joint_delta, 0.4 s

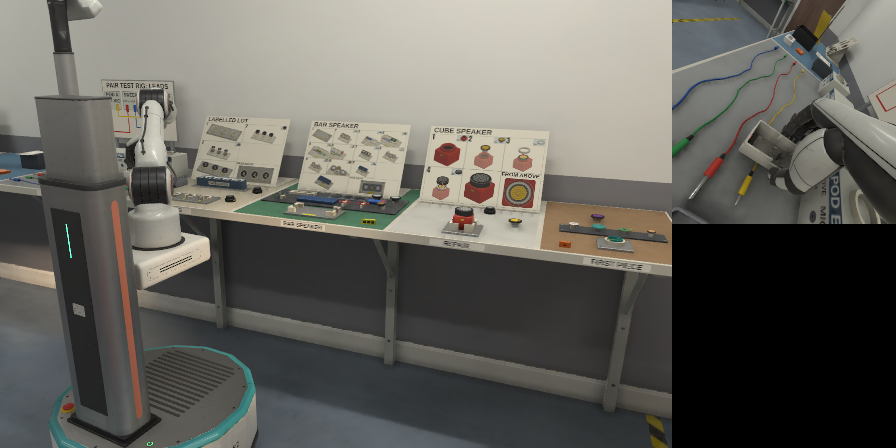R joints -41 45 58 17 69 -89, 545 581 43, 0 0 -100, -12 99 0, 51, tips 22 29 176, 30 101 178, 6 102 177, -18 101 172, -39 100 155. Torso joints 350. Base. Camera -1076 -1235 493, 85 45 -29, 47 -88 0

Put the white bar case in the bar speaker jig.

R498485482477533514485t501518497i500490498m500495499r500498500l500500500 B500500500
